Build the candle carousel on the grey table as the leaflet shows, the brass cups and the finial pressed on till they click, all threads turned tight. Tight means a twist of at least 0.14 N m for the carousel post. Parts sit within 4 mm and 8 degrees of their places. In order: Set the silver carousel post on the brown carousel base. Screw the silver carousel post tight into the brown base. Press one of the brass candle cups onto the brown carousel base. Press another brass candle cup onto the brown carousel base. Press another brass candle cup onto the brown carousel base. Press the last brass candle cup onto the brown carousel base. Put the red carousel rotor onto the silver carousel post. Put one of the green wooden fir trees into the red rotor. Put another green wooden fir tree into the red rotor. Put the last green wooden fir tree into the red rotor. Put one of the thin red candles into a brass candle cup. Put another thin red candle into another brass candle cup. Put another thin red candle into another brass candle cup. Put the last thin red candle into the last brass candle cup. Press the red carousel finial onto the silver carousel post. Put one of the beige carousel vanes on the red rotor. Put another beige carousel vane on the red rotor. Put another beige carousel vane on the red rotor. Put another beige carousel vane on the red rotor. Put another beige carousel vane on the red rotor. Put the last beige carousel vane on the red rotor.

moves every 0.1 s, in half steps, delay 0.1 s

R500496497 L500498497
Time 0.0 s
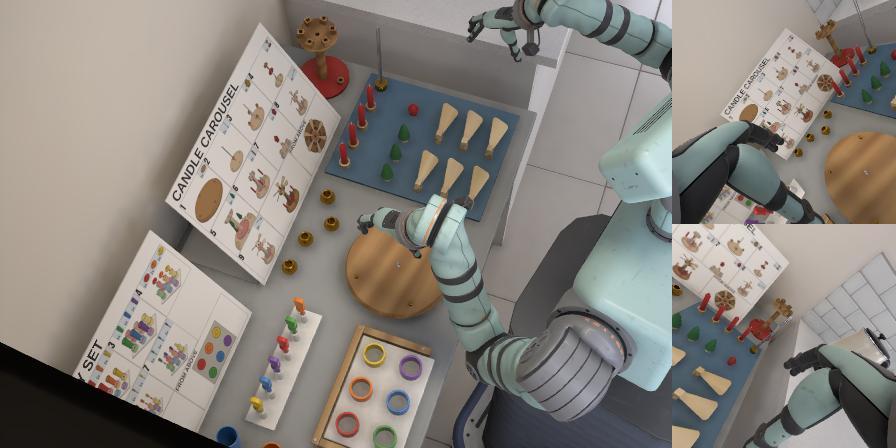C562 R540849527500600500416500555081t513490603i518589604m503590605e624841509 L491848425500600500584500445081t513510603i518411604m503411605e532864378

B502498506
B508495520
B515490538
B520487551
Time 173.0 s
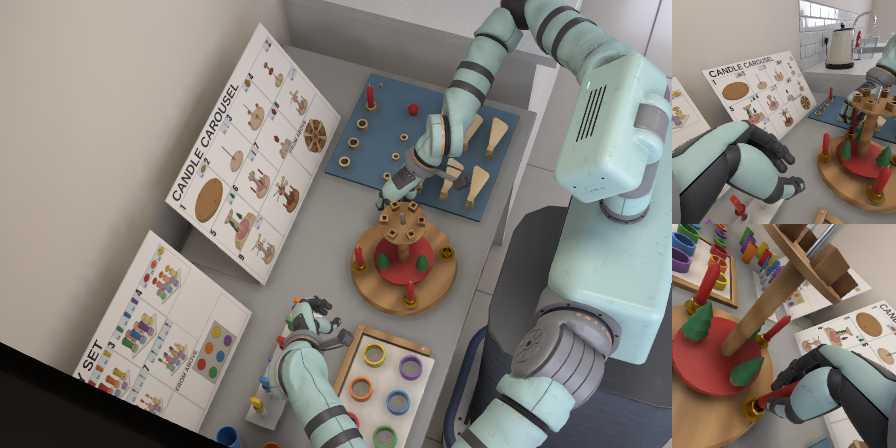C562 R493889462497600498409496458006t513530604i518549605m503548606e554828534 L464864398549579537561499420016t513475605i518446605m503447605e499827303

R502500499504500499500
R502502499508500497500
R502504499
R502506499
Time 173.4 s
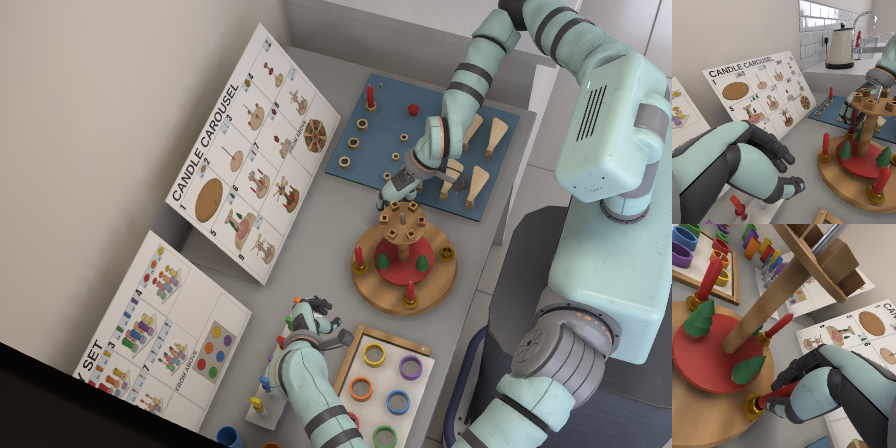C562 R493890462498600501409499458006t513530604i518549605m503548606e553828533 L464864398549579537561499420016t513475605i518446605m503447605e499827303

R503508501
R504508501
R504508499
R502508499
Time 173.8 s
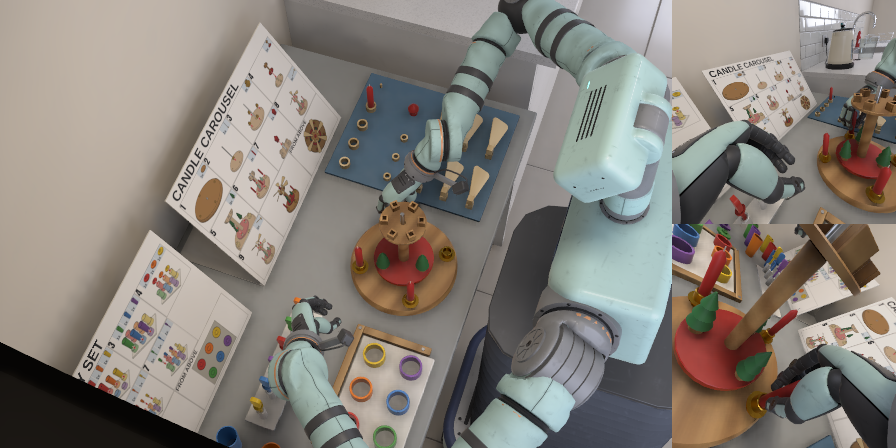C562 R493893462498600501409499458006t513530604i518549605m503548606e553830533 L464864398549579537561499420016t513475605i518446605m503447605e499827303

R503508501
R503508501
hold
hold
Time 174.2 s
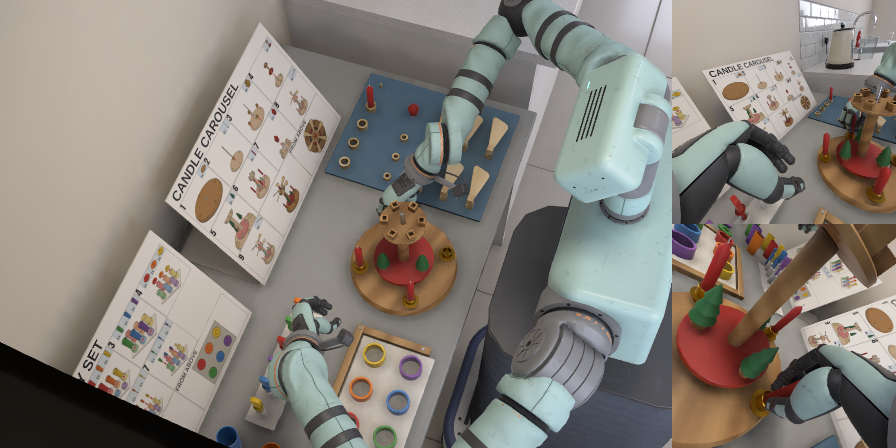C562 R493894462498600501409499458006t513530604i518549605m503548606e553831532 L464864398549579537561499420016t513475605i518446605m503447605e499827303

hold
Rt500505499i499497499m500497499
Rt500499500i500499500m500499500
Ri500501500m500501500
Rt500499500i500502500m500502500
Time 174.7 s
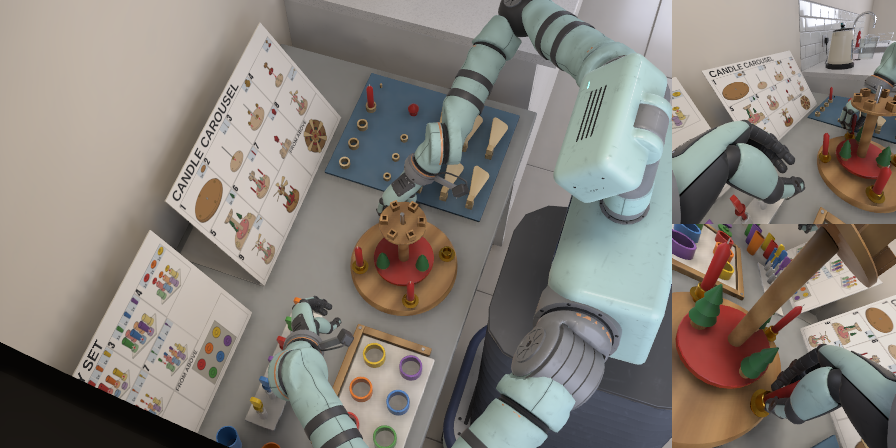C562 R493894462498600501409499458009t513528605i518549605m503549606e553831532 L464864398549579537561499420016t513475605i518446605m503447605e499827303

Rt500498500i500503500m500503500
Rt500497500i500503500m500503500
Rt500492500i500508500m500509499
R502498499t500492500i500508500m500509499
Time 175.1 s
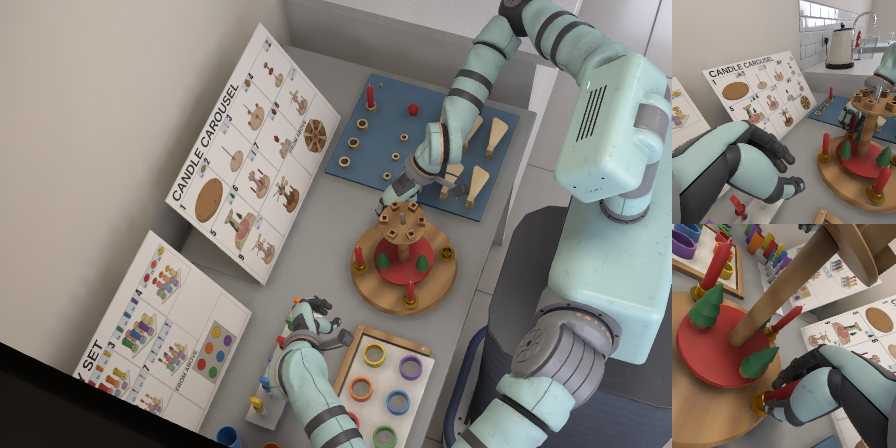C562 R493894462498600501409499458017t513524605i518554605m503554606e553831532 L464864398549579537561499420016t513475605i518446605m503447605e499827303

hold
hold
hold
hold
R495494510
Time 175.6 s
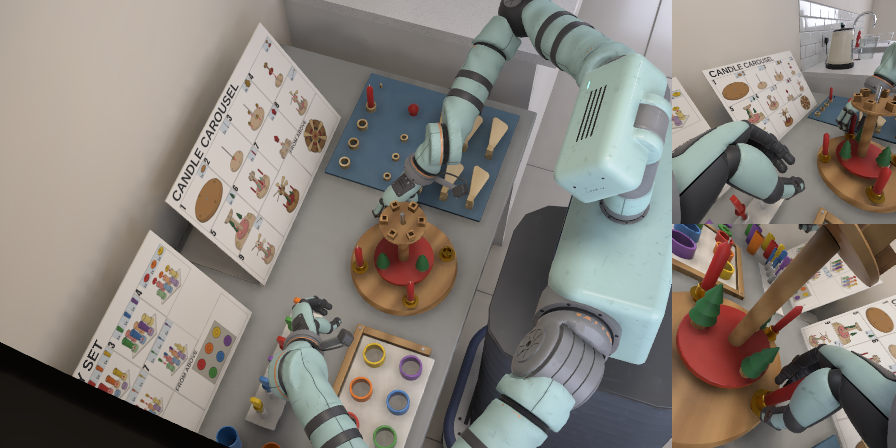C562 R493895462498600501409499458029t513519605i518560605m503560605e553831532 L464864398549579537561499420016t513475605i518446605m503447605e499827303

R485490529
R476486557500504500500
R467478586500512500500
R464474606500520500500
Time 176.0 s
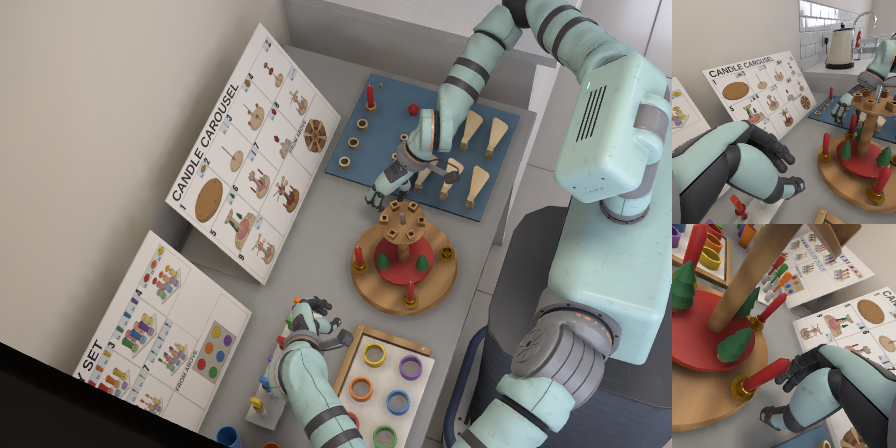C562 R488892474498600501408499461029t513518605i518560605m503560605e556825536 L464864398549579537561499420016t513475605i518446605m503447605e499827303

R468474620500526500500
R476474628500532500500
R481476630500534500500e531460516
R484480629500534500500
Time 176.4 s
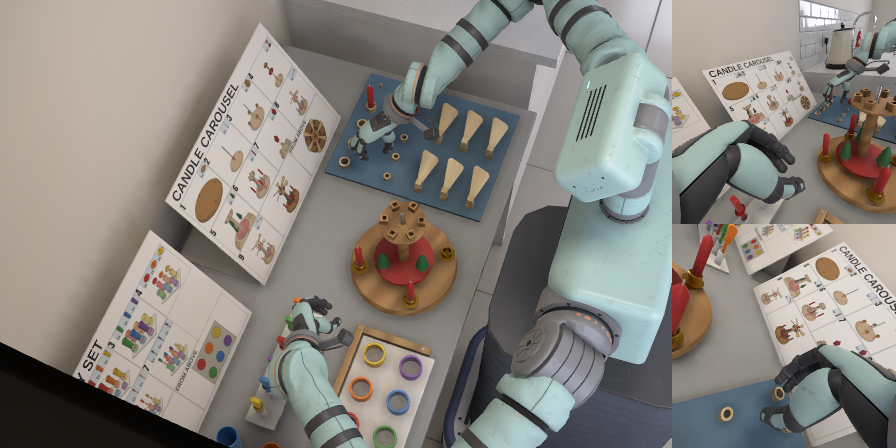C562 R481887501499600501401499483029t513518605i518560605m503560605e564816540 L464864398549579537561499420016t513475605i518446605m503447605e499827303

R488482627500534500500
R492488615499528498500
R497494599500520500500
R500498578500514500500
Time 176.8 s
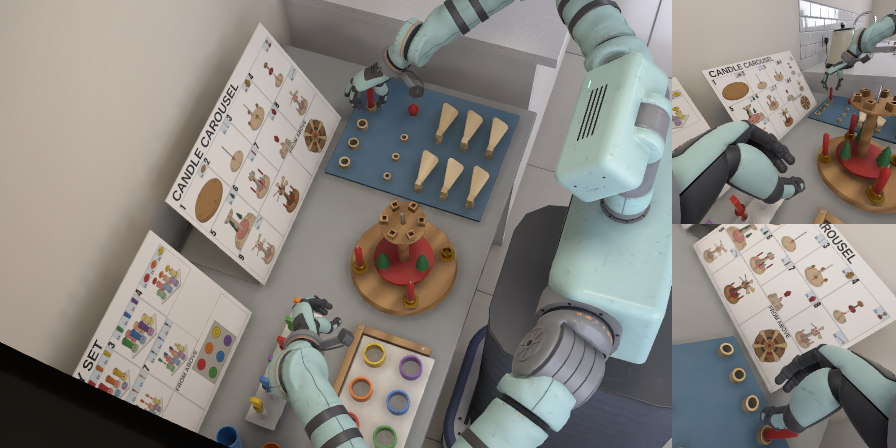C562 R479885527500600500400500504029t513518605i518560605m503560605e568811542 L464864398549579537561499420016t513475605i518446605m503447605e499827303

R504500554502510499500
R504500530
R502500512
hold
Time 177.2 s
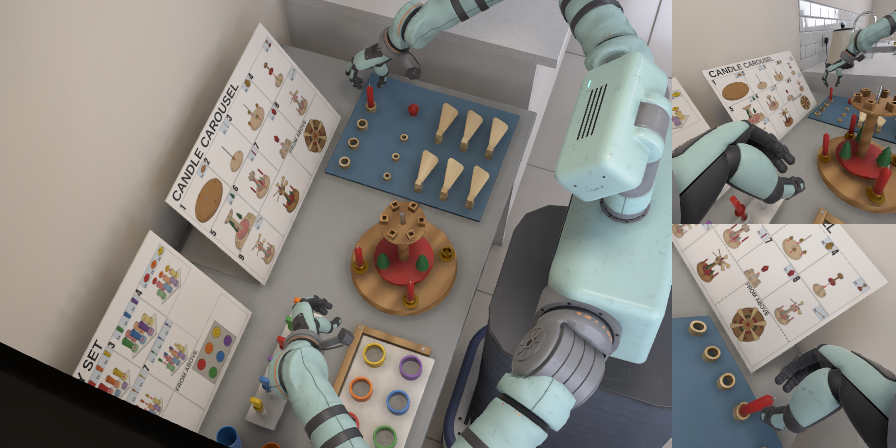C562 R480886535500600500400500508029t513518605i518560605m503560605e569811542 L464864398549579537561499420016t513475605i518446605m503447605e499827303

hold
hold
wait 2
R503496497
hold
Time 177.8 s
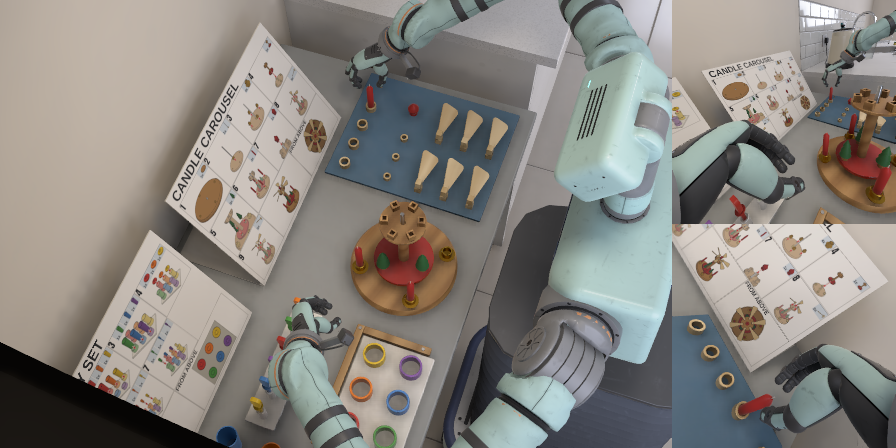C562 R480886535500600501400500508029t513518605i518560605m503560605e569811542 L464864398549579537561499420016t513475605i518446605m503447605e499827303

hold
hold
R502518499
R502538499498500501500
R502548499
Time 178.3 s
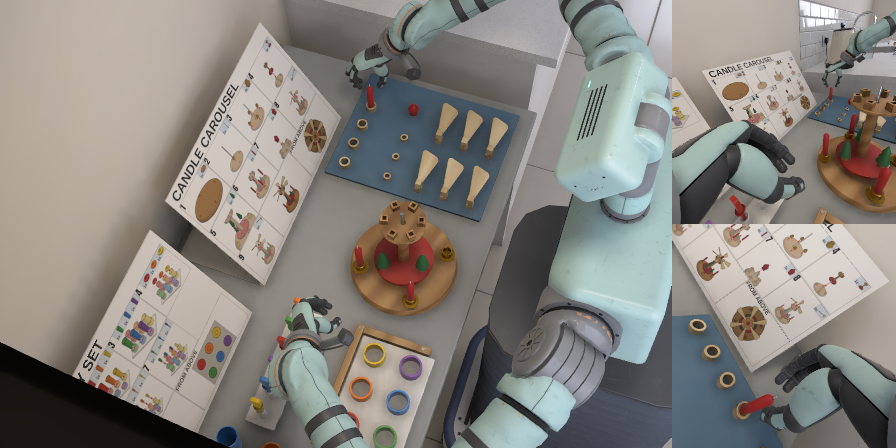C562 R480887535501600501400500508029t513518605i518560605m503561605e569812542 L464864398549579537561499420016t513475605i518446605m503447605e499827303

R502550499
R502544499501500502500
R504532499t500505500i500497500m500497500
R504516499t500507500i500495500m500495500
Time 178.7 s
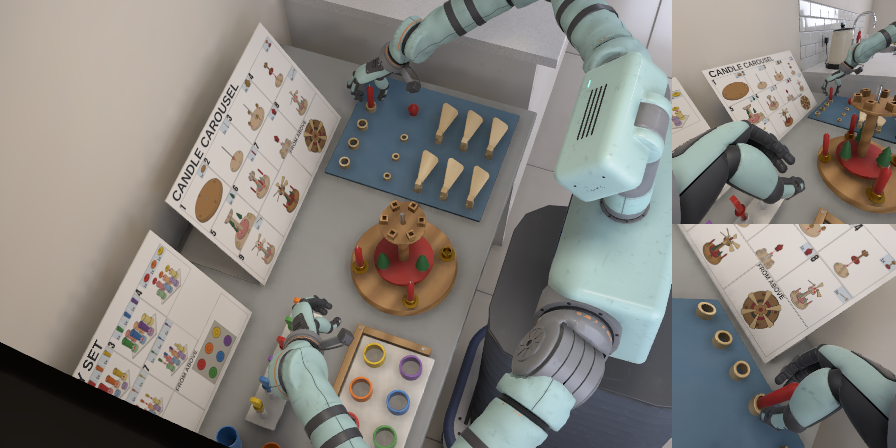C562 R479898535500600500400500508029t513518605i518560605m503561605e567819541 L464864398549579537561499420016t513475605i518446605m503447605e499827303

R502502499i500495500m500495500
Rt500505500i500495500m500495500
Rt500505500i500495500m500495500
Rt500505500i500494500m500495500
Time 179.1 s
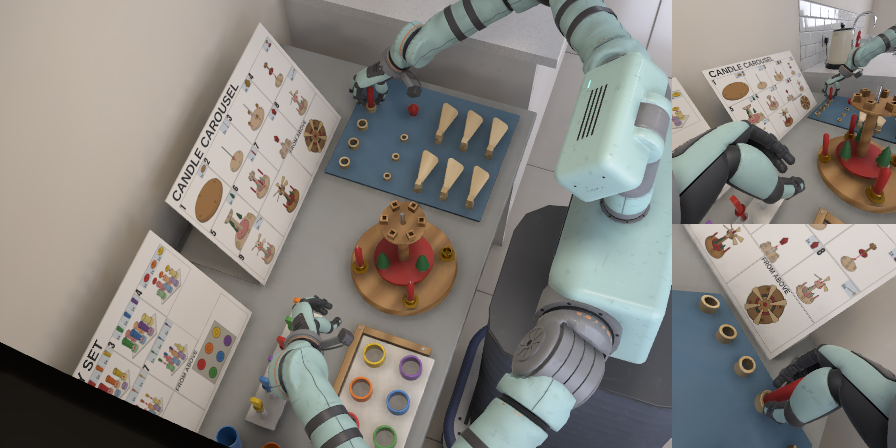C562 R480901535500600500400500508015t513526605i518554606m503554605e567821540 L464864398549579537561499420016t513475605i518446605m503447605e499827303

Rt500505500i500494500m500495500
Rt500506500i500494500m500495500
Rt500501500i500499500m500495500
R502498499t500506498i499496498m500499499
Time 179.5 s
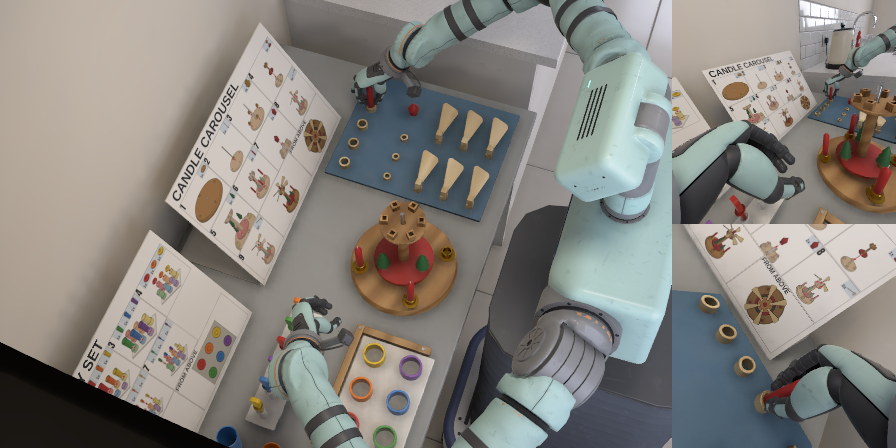C562 R480901535500600500400500508008t513529606i518549606m503549606e567821540 L464864398549579537561499420016t513475605i518446605m503447605e499827303

Rt501510496i499494497m501499498
Rt501511496
R502494499m500497499
R502478499
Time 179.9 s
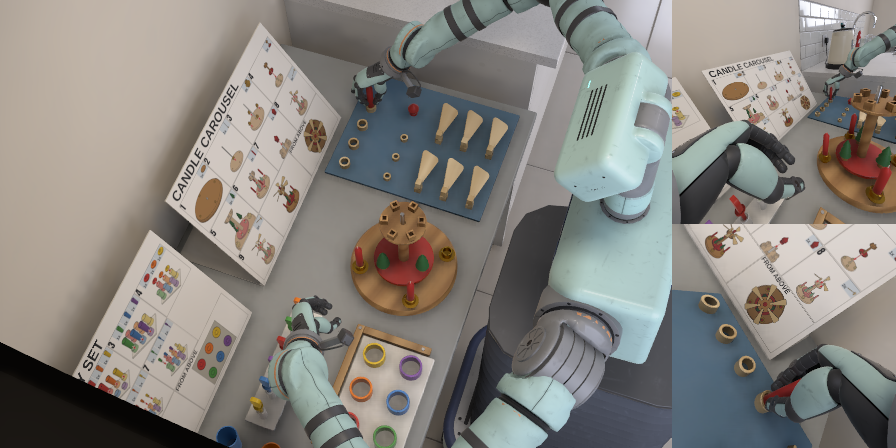C562 R480901535500600500400500508007t513530605i518549605m504550605e567821540 L464864398549579537561499420016t513475605i518446605m503447605e499827303

R503462497i499493498
R512446487500492500500
R526436472500482500500e521452512
R545434448500472500500t500510497m501496498e536446513
